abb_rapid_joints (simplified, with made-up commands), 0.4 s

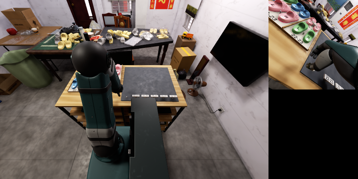R joints 91 18 139 -14 0, 69 -426 73, 0 0 -100, -1 -100 0, 29, tips 15 25 125, 21 69 126, 4 69 125. Torso joints 599. Base. Head -90 50. Camera -59 96 746, 0 -64 -77, -100 0 0
MoveAbsJ [90.8,18.0,139.1,-14.2,-0.1], v10, fine, tool0;
g_MoveTo 29.4;
Set_thumb [15.3,24.7,124.7];
Set_index [20.7,69.1,125.7];
Set_middle [4.1,69.1,125.2];
Set_torso [598.9];
Set_base [0.0,0.0,0.0];
Set_head [-90.0,50.0];

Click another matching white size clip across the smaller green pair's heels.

MoveAbsJ [90.6,18.1,139.2,-14.3,0.1], v300, fine, tool0;
Set_thumb [15.4,24.7,124.7];
Set_index [20.8,69.5,125.7];
Set_middle [4.1,69.4,125.4];
Set_base [-102.7,-0.2,0.3];
